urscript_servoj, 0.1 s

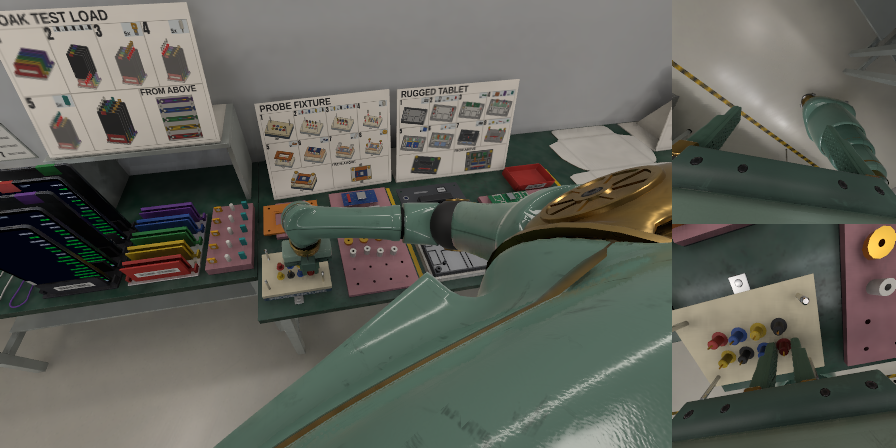R joints 32 32 -57 92 72 -101 107, 397 -194 35, 0 0 -100, -48 -88 0, 20. L joints -1 104 -19 116 113 -74 44, 322 471 253, 0 0 -100, 0 -100 0, 110. Torso joints 425. Base. Head -38 53. Camera 98 -45 679, 47 -37 -80, -62 -79 0
servoj([0.5570, 0.5644, -0.9907, 1.6122, 1.2635, -1.7704, 1.8746]) # right
rq_move(209) # right
servoj([-0.0223, 1.8099, -0.3329, 2.0260, 1.9727, -1.2887, 0.7749]) # left
rq_move(0) # left
set_torso([0.425])
set_base([0.000, 0.000, 0.0000])
set_head([-0.6644, 0.9329])

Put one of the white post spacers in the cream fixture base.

servoj([0.5571, 0.5637, -0.9901, 1.6112, 1.2629, -1.7687, 1.8734]) # right
rq_move(196) # right
servoj([-0.0240, 1.8086, -0.3305, 2.0254, 1.9724, -1.2904, 0.7757]) # left
set_base([0.000, 0.000, -0.0001])
set_head([-0.6621, 0.9327])
